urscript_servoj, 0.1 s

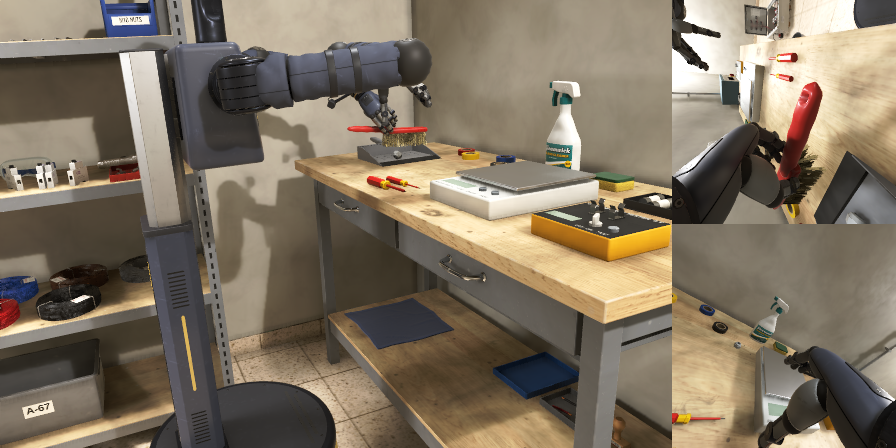R joints 94 22 -85 120 -139 115 -77, 520 -65 1124, 32 -11 -94, 88 -32 34, 96, tips 15 -12 123, 21 106 124, 4 106 125, -13 107 122, -28 104 102. L joints 108 54 -123 75 -37 46 59, 658 319 1032, 63 1 -78, 20 97 17, 30, tips 17 -24 124, 23 -69 126, 5 -68 126, -12 -59 121, -28 -64 109. Torso joints 726. Camera -169 -1309 1254, 34 89 -29, 93 -37 -6
servoj([1.6400, 0.3907, -1.4834, 2.0906, -2.4206, 2.0105, -1.3466]) # right
rq_move(0) # right
set_thumb([0.015, -0.012, 0.123]) # right
set_index([0.021, 0.106, 0.124]) # right
set_middle([0.004, 0.106, 0.125]) # right
set_ring([-0.013, 0.107, 0.122]) # right
set_little([-0.028, 0.104, 0.102]) # right
servoj([1.8906, 0.9401, -2.1425, 1.3135, -0.6429, 0.8064, 1.0356]) # left
rq_move(176) # left
set_thumb([0.017, -0.024, 0.124]) # left
set_index([0.023, -0.069, 0.126]) # left
set_middle([0.005, -0.068, 0.126]) # left
set_ring([-0.012, -0.059, 0.121]) # left
set_little([-0.028, -0.064, 0.109]) # left
set_torso([0.726])

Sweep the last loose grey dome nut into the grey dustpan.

servoj([1.6397, 0.3945, -1.4830, 2.0937, -2.4207, 2.0095, -1.3465]) # right
servoj([1.8863, 0.9301, -2.1368, 1.3326, -0.6416, 0.7702, 1.0566]) # left
rq_move(215) # left
set_thumb([0.021, -0.065, 0.107]) # left
set_index([0.020, -0.042, 0.116]) # left
set_middle([0.005, -0.053, 0.119]) # left
set_ring([-0.012, -0.060, 0.121]) # left
